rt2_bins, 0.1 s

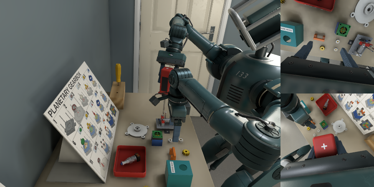R 390 -23 222, 25 44 -86, 86 -50 -1, 42. L 384 146 103, 0 1 -100, -10 -99 -1, 88. Base. Camera 577 743 576, -9 -88 -47, -100 9 3

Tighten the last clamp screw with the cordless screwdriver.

0 129 133 130 128 128 128 181 128 128 128 128 128 128 52 128 128 128
